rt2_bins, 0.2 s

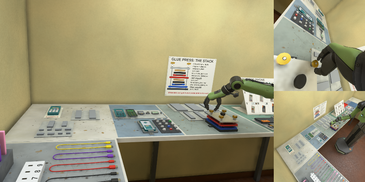R 429 -302 99, 2 -31 -95, 100 4 1, 29, tips 15 25 124, 21 68 125, 4 68 125, -13 69 122. Base. Camera 536 1051 478, 28 -93 -23, -95 -30 7

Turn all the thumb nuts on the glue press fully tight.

0 128 128 124 128 128 128 178 128 128 128 128 128 128 128 128 128 128 128 128 128 128 128
